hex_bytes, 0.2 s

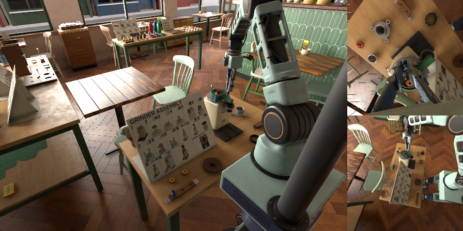R 291 484 966, 0 100 -1, 11 -1 -99, 13. Base. Camera 734, -2 57 82, 100 3 0

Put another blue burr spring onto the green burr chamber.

80480983A800800800F0D800800800
